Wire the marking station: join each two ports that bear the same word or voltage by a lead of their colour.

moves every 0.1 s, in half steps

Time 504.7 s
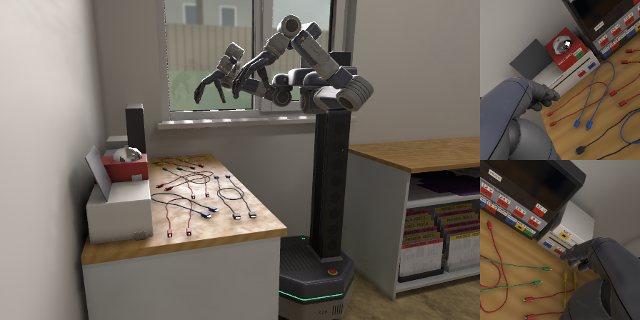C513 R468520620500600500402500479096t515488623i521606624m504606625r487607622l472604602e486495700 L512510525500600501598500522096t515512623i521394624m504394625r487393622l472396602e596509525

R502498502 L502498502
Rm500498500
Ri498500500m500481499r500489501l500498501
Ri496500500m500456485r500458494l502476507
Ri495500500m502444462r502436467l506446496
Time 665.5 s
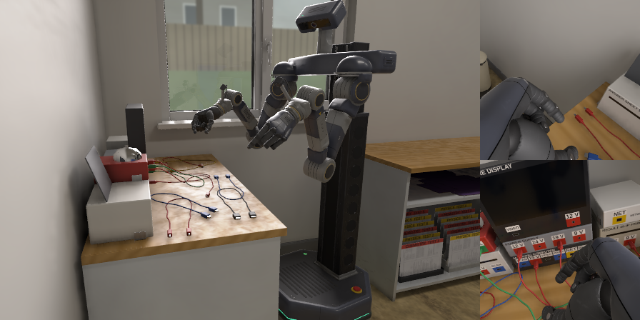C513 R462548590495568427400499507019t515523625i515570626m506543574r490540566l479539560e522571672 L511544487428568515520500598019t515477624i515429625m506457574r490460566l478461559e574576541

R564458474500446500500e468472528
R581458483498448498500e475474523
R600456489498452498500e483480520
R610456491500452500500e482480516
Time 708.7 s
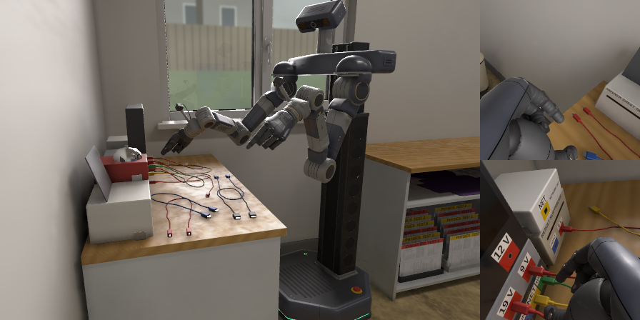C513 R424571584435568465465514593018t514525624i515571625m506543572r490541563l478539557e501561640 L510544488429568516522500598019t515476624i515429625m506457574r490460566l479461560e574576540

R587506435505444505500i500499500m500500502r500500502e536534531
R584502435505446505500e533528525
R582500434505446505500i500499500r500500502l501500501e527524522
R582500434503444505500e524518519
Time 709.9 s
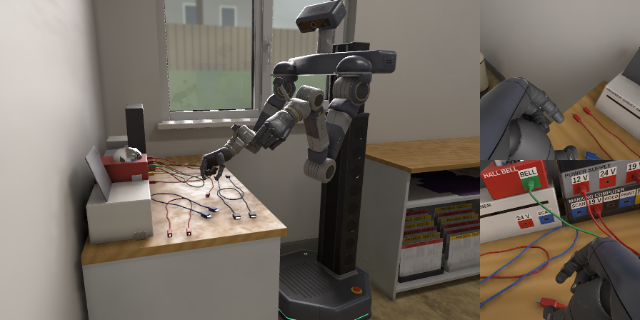C513 R474587543493568427401500510018t514524624i515570625m506543574r490541566l479539559e518573652 L510544488429568516522500598019t515476624i515429625m506457574r490460566l479461560e574576540

R507530491
R502514498
hold
hold
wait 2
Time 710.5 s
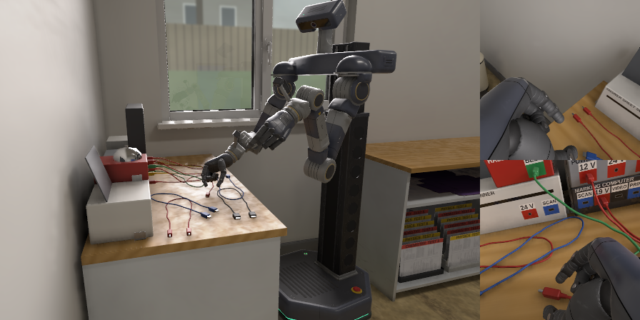C513 R475592541494568427400500508018t514524624i515570625m506543574r490541566l479539559e519574652 L510544488429568516522500598019t515476624i515429625m506457574r490460566l479461560e574576540

R500498502
R498496502
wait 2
R502500500
hold
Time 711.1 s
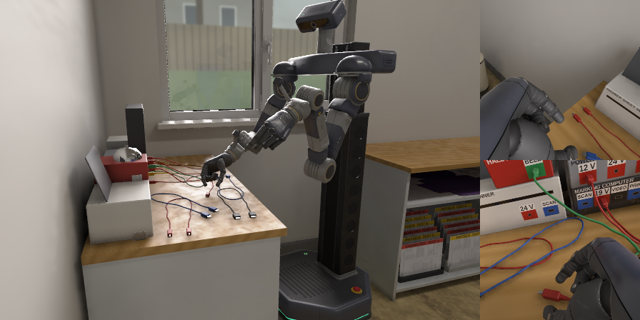C513 R474591541494568427400500508018t514524624i515570625m506543574r490541566l479539559e519574652 L510544488429568516522500598019t515476624i515429625m506457574r490460566l479461560e574576540

R498504498t501504500i500496500
R491512493
R487520490i500495500
R489526490t500503500i500495500
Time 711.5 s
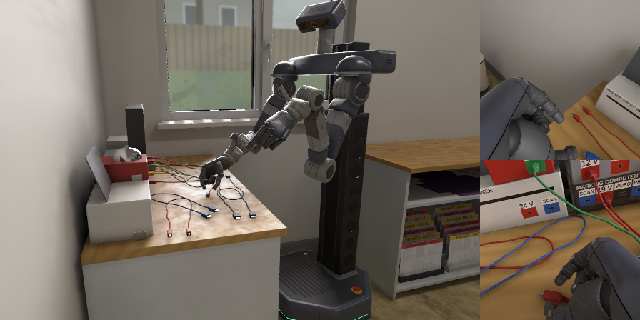C513 R472595540494568427400500508012t515528624i515566625m507543574r490541566l479539559e518574651 L510544488429568516522500598019t515476624i515429625m506457574r490460566l479461560e574576540

R493526495i500495500
R496524497t500503500i500495500
R500518500t500503500i501495500
Rt500503500i501495500
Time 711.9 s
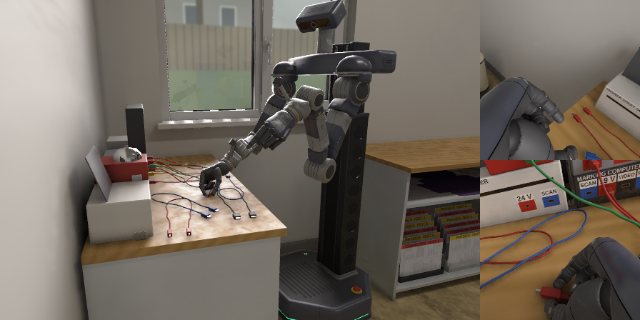C513 R472599539494568427400500508006t516531624i516560626m506543574r490541566l479539559e519574650 L510544488429568516522500598019t515476624i515429625m506457574r490460566l479461560e574576540

Rt500503500i501495500
Rt499503500i500495500
Rt499500500i500499500
Rt500508498i501491497m500500499r500500499l500500499
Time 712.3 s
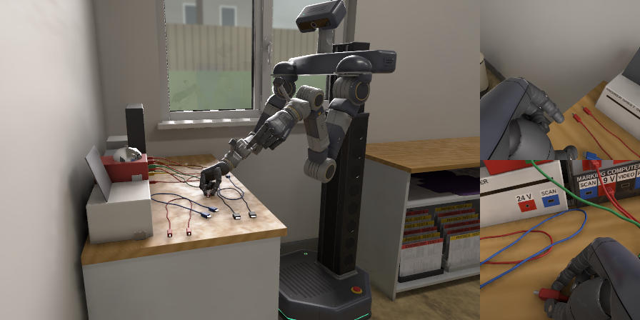C513 R472599539494568427400500508004t516531624i516557626m506543574r490541566l479539559e519574650 L510544488429568516522500598019t515476624i515429625m506457574r490460566l479461560e574576540

Rt501517494i503484493m500500497r500500497l500500497
Rt501523492i504479490
Rt501518493i503483492m500500497r500500497l501501497
Rt500512496i502489496m500500497r500500497l501501498
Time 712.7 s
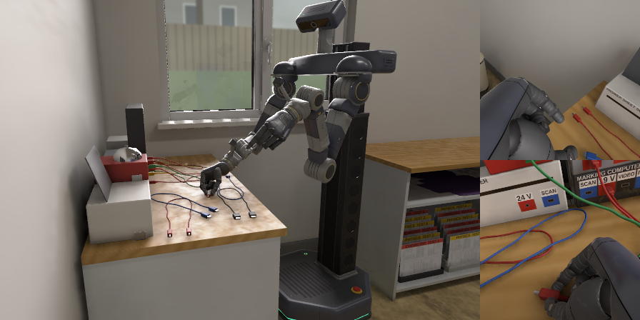C513 R472600539494568427400500508001t516533624i516555625m507544570r490541563l479540556e519574650 L510544488429568516522500598019t515476624i515429625m506457574r490460566l479461560e574576540

Rt499510497i501491497m500500497l501501498
Rm500500497r500500497l500500498
Rt500511497i502489496m500500497l500500498
Rt500513496i502487495m500500497r500501497l500500498
Rt500510498i502490497m500500497r500501497l500501498
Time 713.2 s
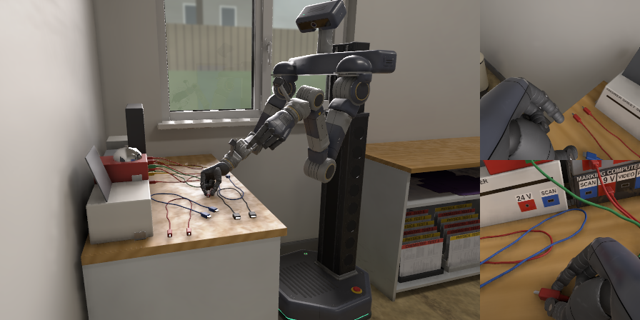C513 R472599539494568427400500508002t516533624i516556625m507544566r490541559l479540553e519574650 L510544488429568516522500598019t515476624i515429625m506457574r490460566l479461560e574576540

Rm500500497l500501498
Rt500511497i502489496m500501498r500501498
R500498500t500513496i502487495m500501498l500501499
R500492502t500516495i502484494r500501499e490496501
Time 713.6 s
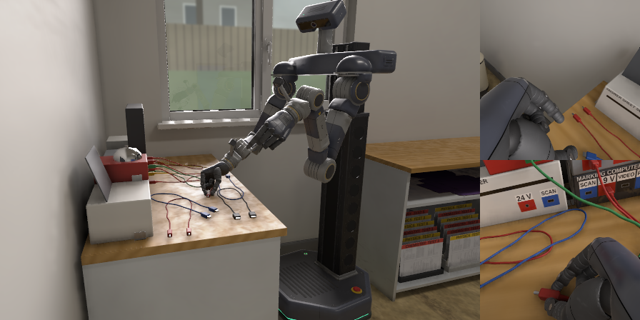C513 R471599539494568427400500508002t516533624i516556625m507545563r490542556l478542551e519574650 L510544488429568516522500598019t515476624i515429625m506457574r490460566l479461560e574576540

R499482504t500513496i502487495r500501499e488494502
R494464511500508500500t500510497i501490497e492494501
R483446524500516500500i502490496e492494499
R462436541500528500500t501510497e488494496
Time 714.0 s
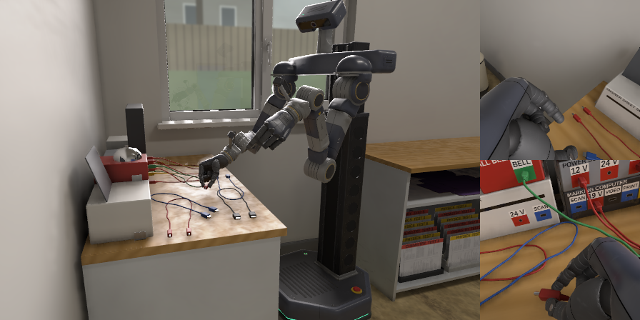C513 R468591543488568428401500517003t515533624i516556626m507545563r490543556l478542551e517573650 L510544488429568516522500598019t515476624i515429625m506457574r490460566l479461560e574576540

R444434559500542500500e483492492
R432436568500550500500t501511497e478488485
R428442569500552502500t502513496i502487495e472484480
R428446569500552502500t502516495i502485494e467480477
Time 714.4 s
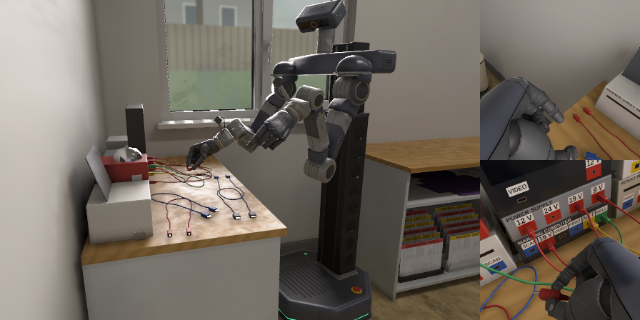C513 R452577557463568437414500551002t515533624i516556625m507545563r490543556l478542551e513571648 L510544488429568516522500598019t515476624i515429625m506457574r490460566l479461560e574576540

R430446569500552500500t502518494i503482493e461474473
R428446569500554500500t502520493i503481492e458468470
R428446567500554500500t502517494i503483493e454462468
R428446567502552500500t502515495i503485494e454458466
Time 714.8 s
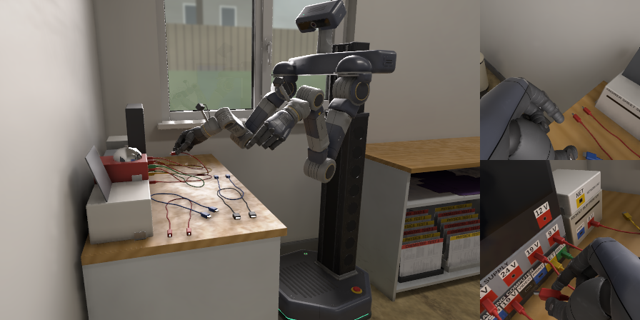C513 R435566573441568457441500581002t515534624i516556625m507545563r490543556l478542551e504564642 L510544488429568516522500598019t515476624i515429625m506457574r490460566l479461560e574576540

R428446567502552500500t501513496i502487495e454452466
R426446567500552500500t501509497i501490497e454446464
R425446564500552502500e456442464
R436472552500542502500
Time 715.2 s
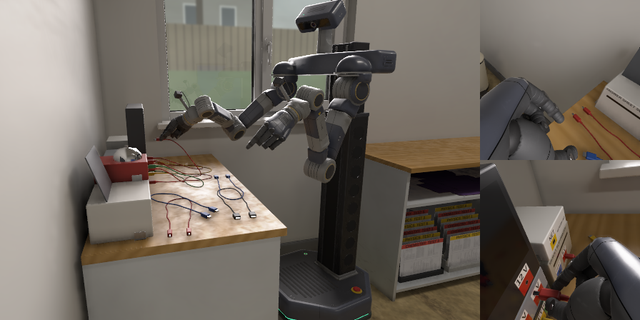C513 R418555588429568482476500597002t515533624i516556626m507545563r490543556l478542551e494553634 L510544488429568516522500598019t515476624i515429625m506457574r490460566l479461560e574576540

R454518526500524500500t502511497i502489496
R471540508500510500500t502510497i502490496
R486536502t501511497i502489496
R496520499t501510497i502490496
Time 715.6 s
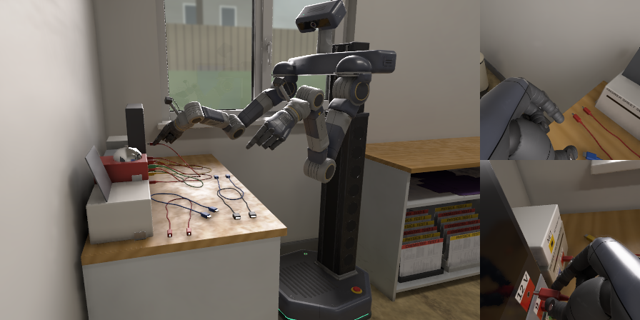C513 R412562590428568488483500599002t516533624i516556626m507545563r490543556l478542551e493551631 L510544488429568516522500598019t515476624i515429625m506457574r490460566l479461560e574576540

hold
R502500500
hold
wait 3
R504498501
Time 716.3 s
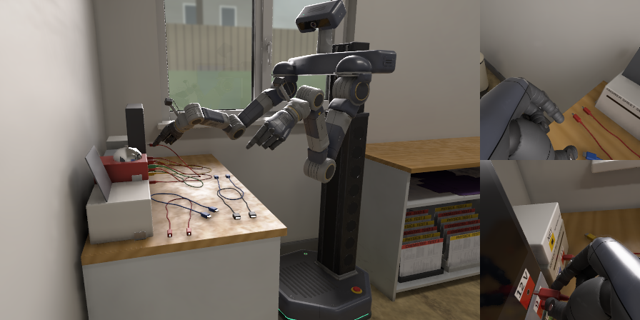C513 R412563590428568487483500599003t516533624i517556625m507545563r490543556l478542551e494551631 L510544488429568516522500598019t515476624i515429625m506457574r490460566l479461560e574576540

hold
hold
hold
R500498502
R498496502500498502500
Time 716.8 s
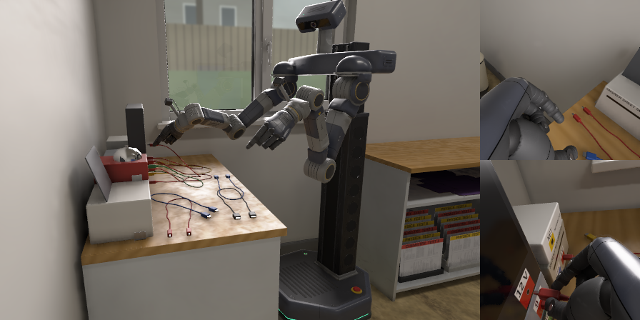C513 R412562590428568487483500599003t516533624i517556625m507545563r490543556l478542551e494551631 L510544488429568516522500598019t515476624i515429625m506457574r490460566l479461560e574576540

R496496499
R494498499
R494500499
R494502499
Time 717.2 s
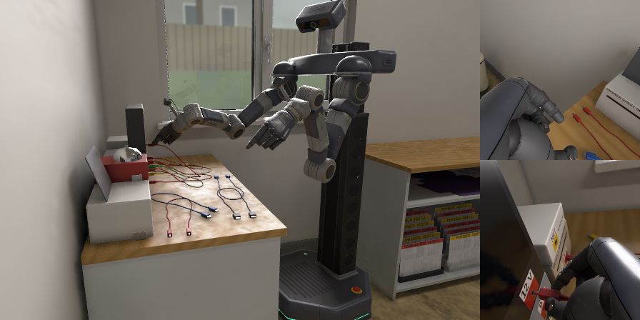C513 R410563589428568487482500598003t516533624i517556625m507545563r490543556l478542551e493551631 L510544488429568516522500598019t515476624i515429625m506457574r490460566l479461560e574576540

R494500499498502500500
R496498499494506499500
R494498497492508499500
R492498497492508499500t503512496i501488496
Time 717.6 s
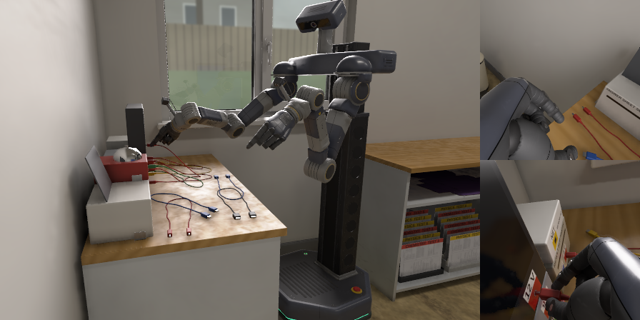C513 R409563589428568487487504599002t515533624i517556625m507545563r490543556l478542551e493549629 L510544488429568516522500598019t515476624i515429625m506457574r490460566l479461560e574576540

R492496497494506499500t504515495i502486495
R492498497494504499500t504516495i502484494
Rt504518494i503481492
R494500501t504520493i504479491
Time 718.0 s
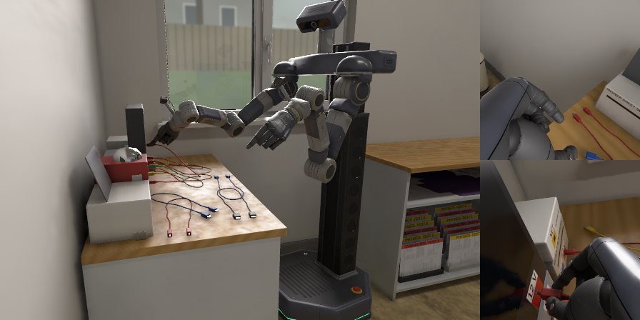C513 R409562588428568487489507599001t515535624i516557626m507545563r490543556l478542551e493548627 L510544488429568516522500598019t515476624i515429625m506457574r490460566l479461560e574576540

Rt504521492i504478490
hold
R494498501499500504500t505524490i505474488
R494498497496504514500t506534483i506464479
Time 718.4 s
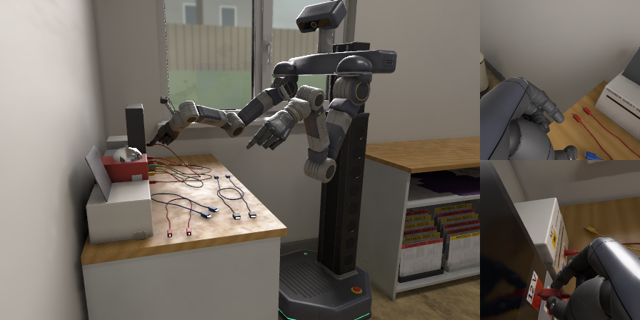C513 R409562589427567487490508599000t514535623i517557626m507545563r490543556l478542551e493548627 L510544488429568516522500598019t515476624i515429625m506457574r490460566l479461560e574576540

R495500493491506525500t507535482i506463478
R492504499484500530500t508536481i508462477
R487504504480494530500e513530536
R486500496484500526500
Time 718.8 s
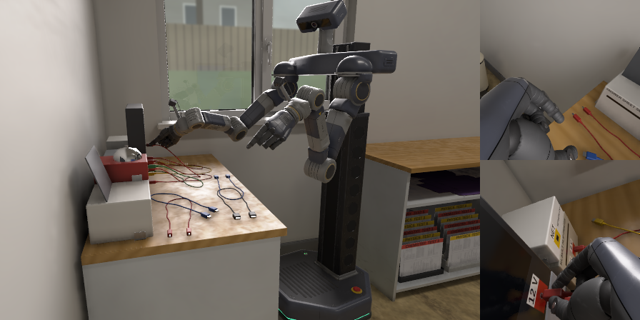C513 R408562589415550482488517598000t512537623i516557626m507545563r490543556l478542551e496554632 L510544488429568516522500598019t515476624i515429625m506457574r490460566l479461560e574576540

R487496488491506523500t507535481i509460476
R483498490490500513500
R480500497489492505500
R480498495492496503500
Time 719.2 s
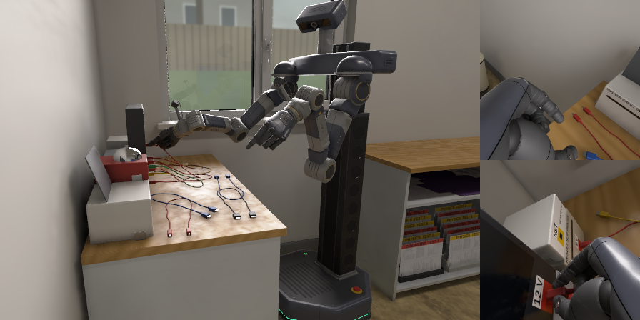C513 R406562588412543479488522597000t508540621i516559626m507545563r490543556l478542551e496555632 L510544488429568516522500598019t515476624i515429625m506457574r490460566l479461560e574576540

R487496492496502501500t511532484
R485496490
hold
R489498492500498502500
hold
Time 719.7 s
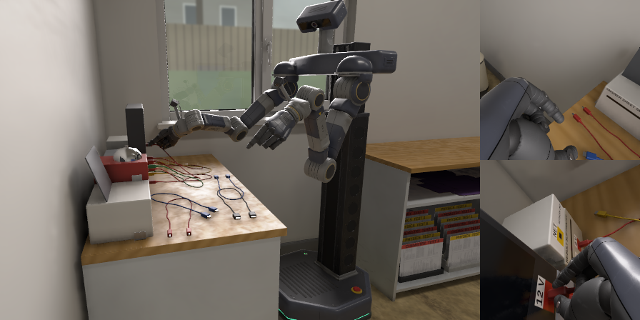C513 R406562588412543481490523597000t507541621i516560626m507545563r490543556l478542551e496554631 L510544488429568516522500598019t515476624i515429625m506457574r490460566l479461560e574576540

hold
R487498488502502502500
R486498486504506503500
R485500492500500502500
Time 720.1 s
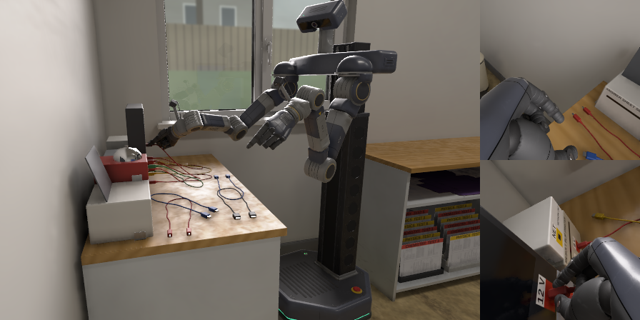C513 R406562587411543485494521598000t507542621i516561627m507545563r490543556l478542551e495552628 L510544488429568516522500598019t515476624i515429625m506457574r490460566l479461560e574576540

R482504498498494502500
R483502492502500502500
R486500486506508503500
R484500488
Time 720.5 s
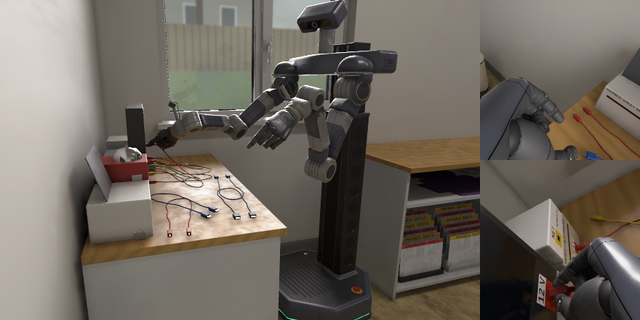C513 R406562587410543489497519598000t507543620i515561627m507545563r490543556l478542551e495551626 L510544488429568516522500598019t515476624i515429625m506457574r490460566l479461560e574576540

R483502492498498502500
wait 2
R483504494500496502500
hold
R485502494
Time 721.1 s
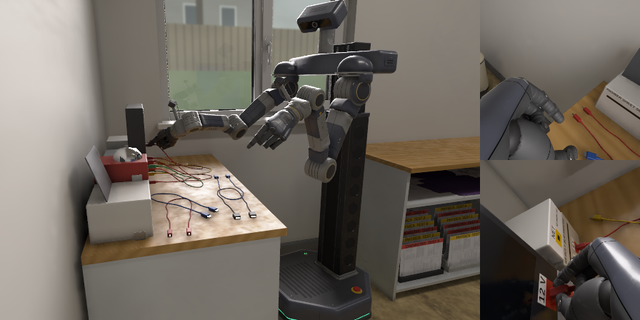C513 R406562587410543489497520598000t507543620i516561627m507545563r490543556l478542551e495551626 L510544488429568516522500598019t515476624i515429625m506457574r490460566l479461560e574576540

R492500497500498502500t511518492i506467484m500500502r500499502l500499501
R502500502500500500500t509496501i502491495m500499507r500499504l501499503
R502498500t508481504i499509499m500500507r500498508l501498507
R504494501t508479504i499513499m499499509r500498507l500498504
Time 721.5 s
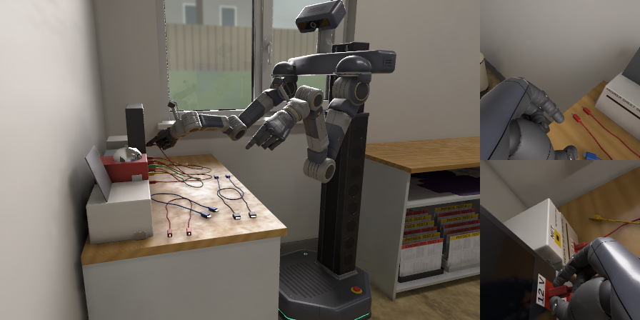C513 R406562587411544489498520598006t513534623i516564625m507544569r490541562l479540556e495551626 L509544488429568516522500598019t515476624i515429625m506457574r490460566l479461560e574576540

R512484502t505480503i498514500r500499506l500499502
R519476507t504484502i499507500r499500504l500500502
R536468515500494500500t503490500i500501500
R553464527502486498500t500500499i500498500r500500501e523538537
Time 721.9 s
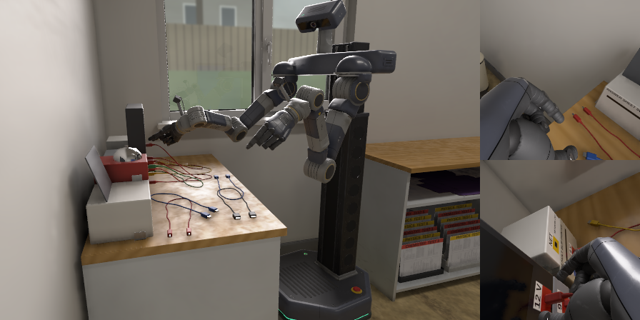C513 R412556589411544486494519598028t517516625i515574625m506543574r490540567l478540558e496554629 L510544488429568516522500598019t515476624i515429625m506457574r490460566l479461560e574576540

R555476542505470495500t498504500l500500501
R550490551507456493500t498505500r500500499
R545500553509450493500
R544500550511448495500
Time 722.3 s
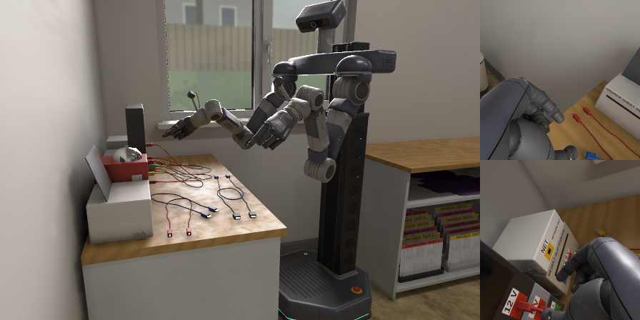C513 R423555599422550461463515592023t515520624i515573625m506543574r490540566l478540559e507566646 L510544488429568516522500598019t515476624i515429625m506457574r490460566l479461560e575576540

R544500546510448497500l501500501
R546500547512448498500e578538563
R546500547512448500500e578530553
R544500546512448500500
